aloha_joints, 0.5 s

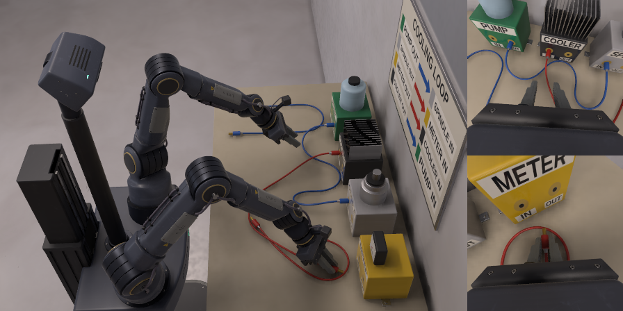R joints -35 55 -24 94 -69 29 -76, 609 -112 17, 57 -28 -77, -43 -90 0, 14. L joints -48 29 -69 113 -129 -14 -52, 534 300 136, 64 9 -76, 13 -99 0, 32. Torso joints 487. Base. Camera 405 -969 1386, -4 69 -72, 100 -1 -6
[-0.838, 0.498, -1.196, 1.974, -2.244, -0.245, -0.912, 0.29, -0.614, 0.957, -0.413, 1.632, -1.202, 0.504, -1.320, 0.13, 0.487, 0.000, 0.000, 0.000]

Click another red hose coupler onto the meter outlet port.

[-0.838, 0.498, -1.196, 1.974, -2.244, -0.245, -0.912, 0.29, -0.493, 0.749, -0.379, 1.742, -1.293, 0.333, -1.604, 0.00, 0.487, 0.000, 0.000, 0.000]
